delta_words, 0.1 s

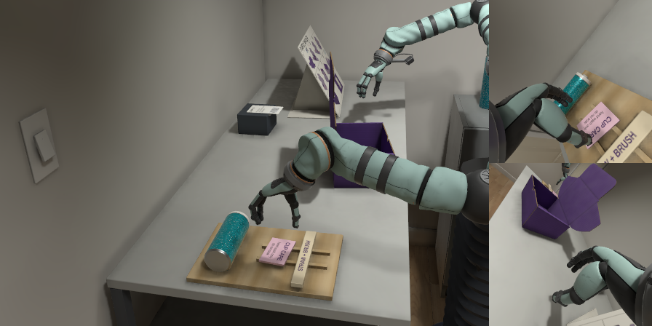R 393 543 1682, -15 99 -5, -79 -15 -60, 50, tips 12 8 105, 18 71 105, 4 70 105. L 38 565 927, 0 100 0, 93 0 -37, 65, tips 13 0 105, 17 -78 105, 3 -78 105. Base. Camera 666, -2 42 91, 100 5 0

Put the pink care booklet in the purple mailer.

R right 0 open 1t500500500i499499500m500500500 L down 5 close 1t500499500i500500500m500500500 B500500500
